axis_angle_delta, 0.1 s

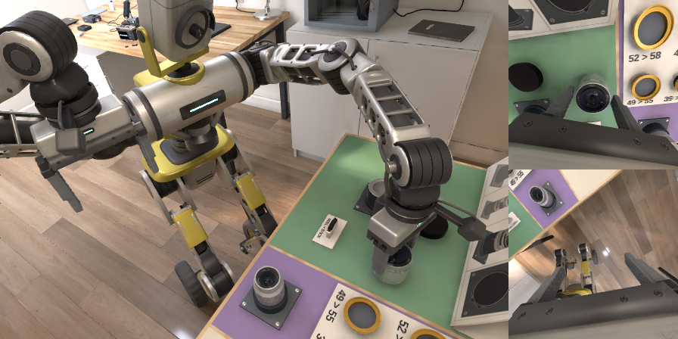R 315 -251 1055, 0 0 -100, 0 -100 0, 110. L 592 82 861, 0 0 -100, 1 -100 0, 68. Base. Camera 751 -255 1376, -65 37 -66, 58 81 -12

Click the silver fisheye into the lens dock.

right position: 0.0 0.0 0.0
left position: 0.0 0.0 0.0; gripper: 6.5
base: 0.0 0.0 0.0
